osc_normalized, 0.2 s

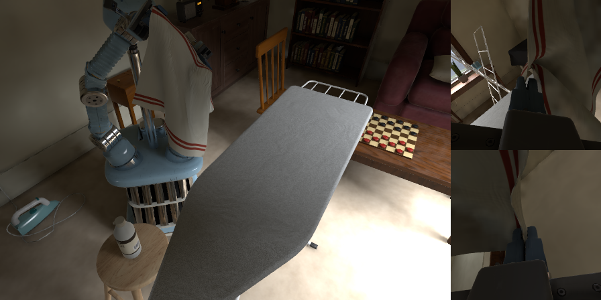R 461 144 1322, 81 45 38, -59 59 56, 6. L 355 267 1123, 98 19 -1, 15 -78 -61, 2. Camera 1224 158 1521, -74 15 -65, 20 98 0

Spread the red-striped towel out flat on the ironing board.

[0.001, 0.001, 0.005, 0.000, 0.000, 0.000, 0.99, 0.000, -0.005, -0.003, 0.000, 0.000, 0.000, 1.00]
